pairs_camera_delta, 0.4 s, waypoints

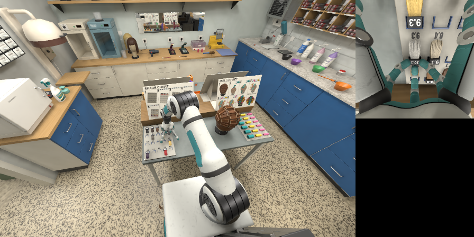R -84 125 1063, 0 67 74, -72 -51 46, 91, tips 0 -119 127, 111 -36 129, 12 13 144, -14 20 147, -16 -7 143. Base. Head -11 48. Camera 906, 0 -67 -75

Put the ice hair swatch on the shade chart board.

position x=+0 y=+0 z=+0 grip=+4 thumb thumb_x=+0 thumb_y=+0 thumb_z=+0 index index_x=+0 index_y=+0 index_z=-1 middle middle_x=+4 middle_y=+5 middle_z=-1 ring ring_x=+0 ring_y=+0 ring_z=+0 little little_x=-6 little_y=-2 little_z=-1 | base forward=+0 left=+0 turn_left=+0.0
